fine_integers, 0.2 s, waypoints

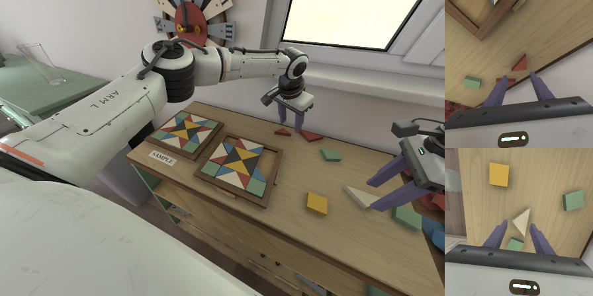R 482 -239 65, 0 0 -100, 100 -1 0, 63. L 687 11 65, 36 -22 -91, 53 85 0, 62. Base. Head 27 46. Camera 142 36 425, 62 31 -72, 45 -89 0
48232,-23889,6547,-22301,-22117,-42,6268,68702,1068,6521,7410,26142,-1665,6205,0,0,0,4694,8078

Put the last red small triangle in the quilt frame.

48232,-23882,6551,-22300,-22118,-42,6268,68866,1099,5670,7404,26139,-1651,6205,0,0,-6,4871,7970
